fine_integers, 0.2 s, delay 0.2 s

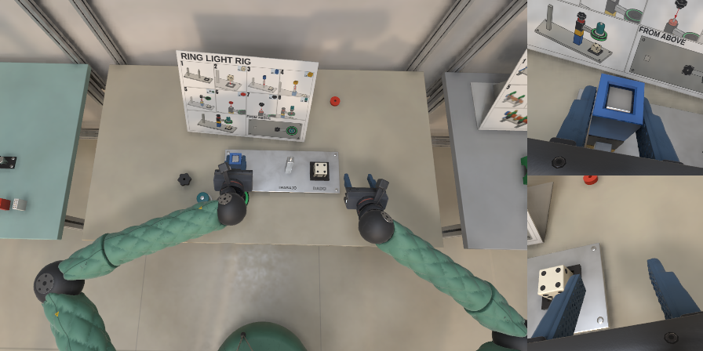R 846 -262 119, 78 1 -63, 2 -100 0, 62. L 891 121 118, 83 2 -55, 2 -100 0, 38. Base. Camera 587 29 1106, 25 0 -97, 4 -100 1
84584,-26174,11935,-28258,-261,-13528,6238,89121,12086,11850,-27592,-317,-14834,3754,0,0,0

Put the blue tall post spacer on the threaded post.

84577,-26165,11932,-28271,-273,-13532,6238,89123,12093,12012,-27594,-362,-14951,2618,-13,8,0
